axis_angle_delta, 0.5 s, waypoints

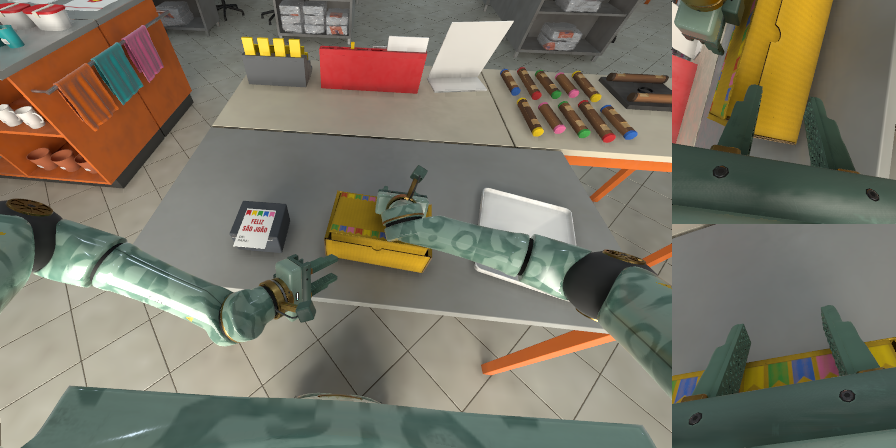R 611 -134 95, 86 -12 -50, -14 -99 1, 60. L 381 30 97, 64 -67 -37, -50 0 -87, 36. Base. Camera 126 4 605, 59 3 -81, 6 -100 0

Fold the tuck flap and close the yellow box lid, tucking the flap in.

right position: -0.2 0.1 0.1; rotation: -0.18 -0.98 0.03 11.1
left position: 0.5 10.6 -0.9; rotation: 0.15 -0.73 0.66 20.9; gripper: 3.0
base: 0.0 0.0 0.0
